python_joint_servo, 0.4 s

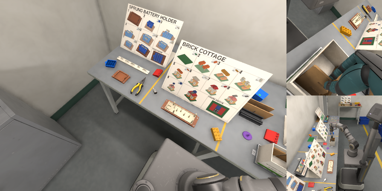R joints 44 44 -8 68 21 89 -145, 379 -313 906, 0 -20 -98, -1 98 -20, 0, tips 13 32 104, 14 44 106, 5 37 55. Torso joints 506. Base. Head 35 58. Camera -4 197 1463, 43 30 -85, 57 -82 0
arm.servo_j([0.765, 0.760, -0.141, 1.192, 0.373, 1.562, -2.538])
arm.gripper.move(0.000)
arm.move_thumb(0.013, 0.032, 0.104)
arm.move_index(0.014, 0.044, 0.106)
arm.move_middle(0.005, 0.037, 0.055)
torso.move(0.506)
base.move(0.000, 0.000, 0.000)
head.move(0.610, 1.017)

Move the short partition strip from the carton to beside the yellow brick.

arm.servo_j([0.845, 0.869, -0.097, 0.941, 0.450, 1.846, -2.499])
arm.move_thumb(0.014, 0.040, 0.102)
arm.move_index(0.015, 0.036, 0.103)
arm.move_middle(0.005, 0.037, 0.054)
